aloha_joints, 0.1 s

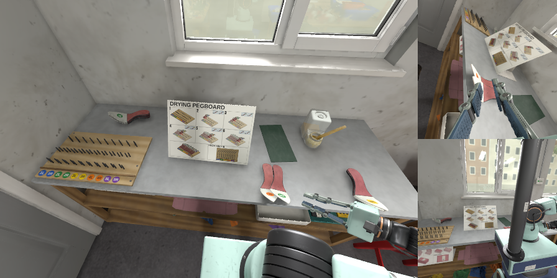R joints 106 69 37 106 12 64 -17, 284 -211 118, 49 79 -36, 64 -5 77, 25. Torso joints 404. Base. Head 6 49. Camera -2 143 758, 66 7 -75, 10 -99 0
[1.846, 1.213, 0.650, 1.848, 0.211, 1.121, -0.289, 0.18, 0.404, 0.000, 0.000, 0.000, 0.101, 0.852]

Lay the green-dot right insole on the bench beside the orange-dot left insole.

[1.826, 1.285, 0.620, 1.825, 0.212, 1.089, -0.301, 0.17, 0.404, 0.000, 0.000, 0.000, 0.098, 0.850]
